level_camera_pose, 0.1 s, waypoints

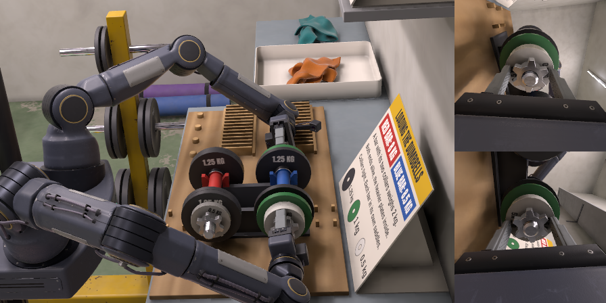R 55 921 1287, 5 0 100, -17 -99 1, 67. L 72 919 1591, -6 0 -100, -18 -98 1, 67. Base. Camera 1853, -4 49 87, 100 7 0
R514730572505500600483401501067 L518730648494500400482402501067 B500500500

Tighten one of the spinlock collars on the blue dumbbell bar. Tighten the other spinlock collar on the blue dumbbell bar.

R514730572505500600483402501067 L518730648494499400483402502067 B501500500
